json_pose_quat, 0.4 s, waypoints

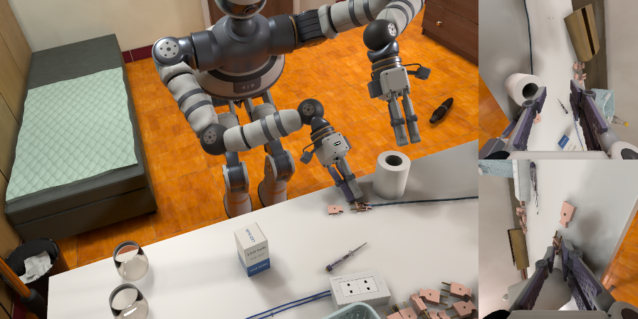R 577 137 24, 80 19 -56, -55 -13 -83, 12. L 592 234 181, 67 -1 -74, 72 -20 66, 42. Camera 1192 -226 766, -74 11 -66, 24 97 -11
{"right": {"position": [0.577, 0.137, 0.024], "rotation": [0.364, -0.693, 0.549, -0.292], "gripper": 0.012}, "left": {"position": [0.592, 0.234, 0.181], "rotation": [0.232, 0.722, 0.590, 0.277], "gripper": 0.042}}

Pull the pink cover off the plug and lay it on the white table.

{"right": {"position": [0.578, 0.137, 0.023], "rotation": [0.365, -0.693, 0.549, -0.292]}, "left": {"position": [0.592, 0.235, 0.180], "rotation": [0.228, 0.723, 0.591, 0.277]}}
